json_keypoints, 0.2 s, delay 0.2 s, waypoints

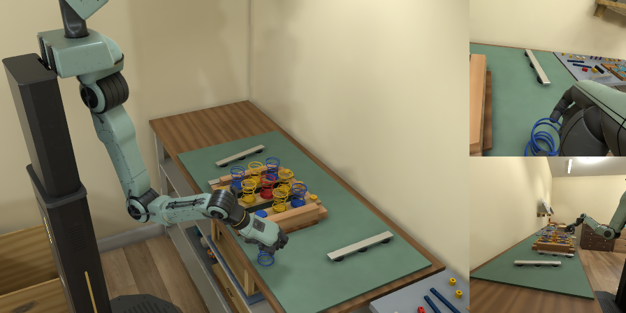R 398 -418 80, 23 20 -95, 66 -75 0, 33, tips 21 21 132, 21 92 136, 8 53 89, -13 48 79. Camera -312 -1288 1112, 48 71 -52, 83 -56 -1
{"arm": {"points": [370.2, -442.2, 194.6, 380.6, -398.4, 80.3, 415.2, -438.0, 80.4], "thumb": [21.1, 20.8, 132.5], "index": [20.7, 92.4, 135.5], "middle": [8.3, 52.6, 89.1], "ring": [-13.2, 48.3, 78.6]}}

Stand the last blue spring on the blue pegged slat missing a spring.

{"arm": {"points": [370.3, -442.0, 199.8, 386.0, -404.2, 85.4, 410.0, -432.1, 85.5], "thumb": [21.1, 24.3, 132.4], "index": [20.9, 88.2, 134.3], "middle": [8.3, 51.9, 82.0], "ring": [-13.2, 48.4, 73.4]}}
